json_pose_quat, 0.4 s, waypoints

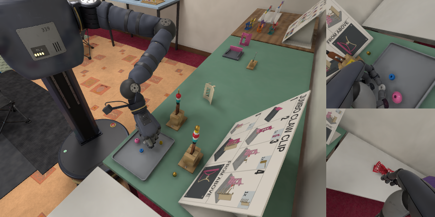R 477 -294 384, 0 0 -100, 100 0 0, 96, tips 15 -12 123, 21 106 124, 4 106 125, -13 107 122, -28 104 102. L 560 137 14, 0 0 -100, -100 6 0, 3, tips 18 -33 106, 19 -58 108, 6 -44 70, -10 -40 62, -21 -40 56. Base. Camera 903 -51 584, -56 44 -70, 63 77 -1
{"right": {"position": [0.477, -0.294, 0.384], "rotation": [0.001, -0.707, -0.707, 0.000], "gripper": 0.096, "thumb": [0.015, -0.012, 0.123], "index": [0.021, 0.106, 0.124], "middle": [0.004, 0.106, 0.125], "ring": [-0.013, 0.107, 0.122], "little": [-0.028, 0.104, 0.102]}, "left": {"position": [0.560, 0.137, 0.014], "rotation": [0.001, -0.686, 0.728, -0.001], "gripper": 0.003, "thumb": [0.018, -0.033, 0.106], "index": [0.019, -0.058, 0.108], "middle": [0.006, -0.044, 0.070], "ring": [-0.010, -0.040, 0.062], "little": [-0.021, -0.040, 0.056]}, "base": [0.000, 0.000, 0.000]}

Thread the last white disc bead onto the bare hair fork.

{"right": {"position": [0.476, -0.293, 0.385]}, "left": {"position": [0.559, 0.151, 0.104], "rotation": [0.002, -0.685, 0.728, 0.000], "gripper": 0.000, "thumb": [0.018, -0.037, 0.104], "index": [0.020, -0.052, 0.105], "middle": [0.006, -0.044, 0.065], "ring": [-0.010, -0.041, 0.058], "little": [-0.021, -0.040, 0.053]}}
